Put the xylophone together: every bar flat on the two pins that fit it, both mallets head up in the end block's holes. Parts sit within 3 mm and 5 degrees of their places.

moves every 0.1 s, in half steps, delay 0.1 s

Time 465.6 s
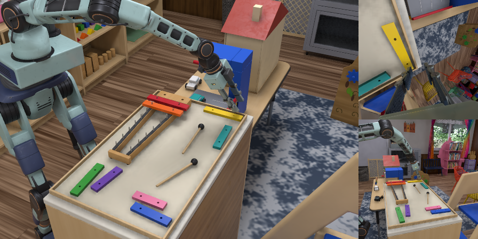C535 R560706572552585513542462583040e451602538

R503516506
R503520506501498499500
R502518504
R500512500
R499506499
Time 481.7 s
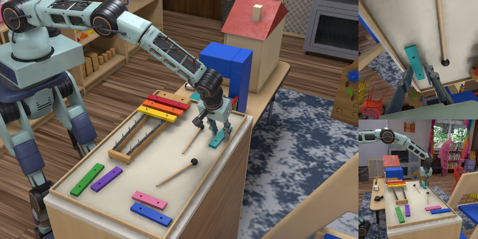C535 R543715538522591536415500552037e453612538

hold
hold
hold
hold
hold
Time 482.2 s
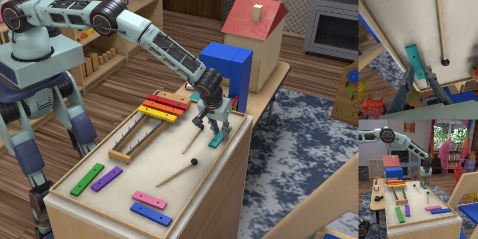C535 R543714538522591536414501552027e453611538

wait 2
R500488500
R500472500501502501500
R497446500500510500500
R492430500500520500500e485416510
R480430501500530500500
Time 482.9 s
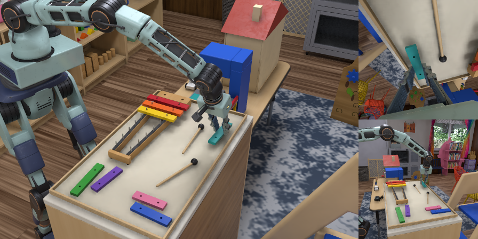C535 R542704538525591534419501558027e451599539

R469442501501534501500
R456456500501536501500
R445466501501536501500
R438480505500536503500
R435490505500538503500
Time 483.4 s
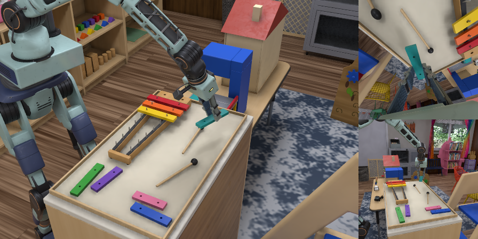C535 R531693538534591525440500580027e440575542

R434496504501538501500
R434500504501536501500
R434500504501536501500
R435500505501536501500
R435500505500536503500
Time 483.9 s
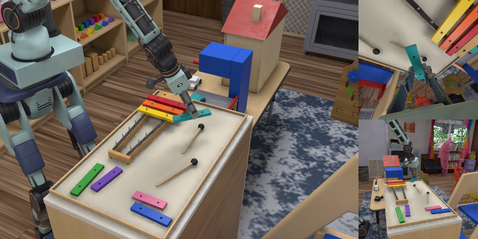C535 R513693539540591512472499596027e430561546

R436500504500536503500
R436500504501538501500
R434500504501538501500
R434500504500536500500
R435500505500536500500
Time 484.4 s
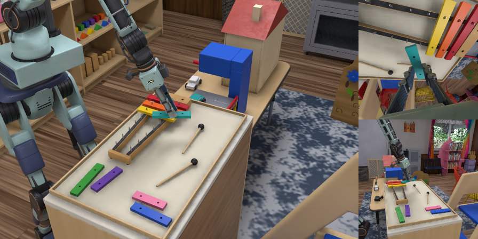C535 R496693540541591498507498600027e421553548

R435504502501538501500
R436508504501536501500
R438518505501534501500e485500481
R442526503499530501500e495510470
R462530503501520501500
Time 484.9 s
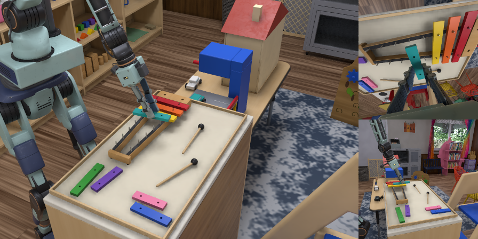C535 R477696541538591484542499591027e416552545

R482526502501510501500
R494516500
R499506501
hold
R500500500
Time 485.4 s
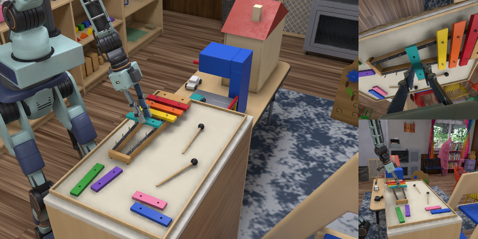C535 R474700541536592483546498589027e418554541

hold
R501502499499500499500
R501504499
R500506500
R500508500
R500510500
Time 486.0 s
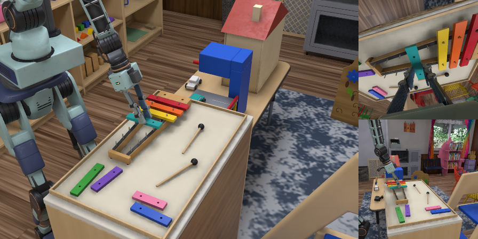C535 R474701541537591482546499589027e419556540

R500510500
R500510500
R500508500
R500508500
R500510500
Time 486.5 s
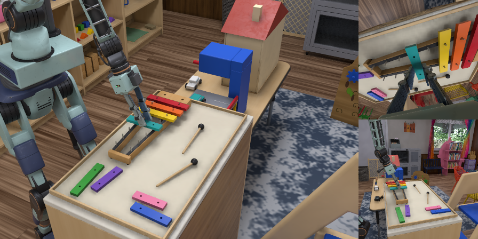C535 R474704541537591482546499589027e420558538

R500510500
R500508500
R500508500
R500510500
hold
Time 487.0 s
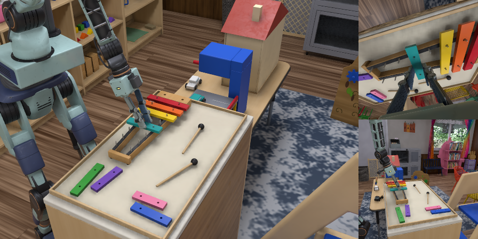C535 R474706541537591482546499589027e422561536

R500502500500500500510
R500500500500500500505
hold
hold
hold
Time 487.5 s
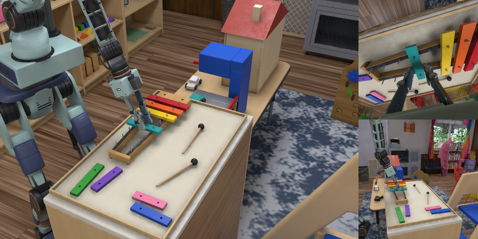C535 R474707541537591482546499589032e422561535

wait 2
R500486500
R500470497500502500500
R495454490500514500500
R491446481499524501507
R486452471497532500500
